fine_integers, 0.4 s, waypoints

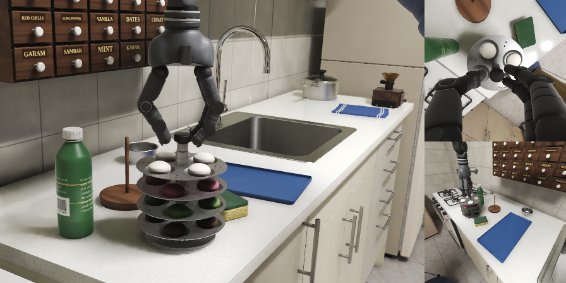R 620 -213 1104, -1 0 -100, -95 -30 1, 33, tips 0 -29 176, 15 27 178, -15 27 178. Camera 501 608 1307, 7 -96 -25, -100 -9 4
62008,-21348,110434,25302,-18557,-165,3318,0,-2869,17644,1517,2699,17816,-1517,2699,17839

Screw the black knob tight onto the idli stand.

61839,-21222,110468,30562,-7367,-55,3374,0,-2833,17635,1517,2686,17821,-1517,2686,17844
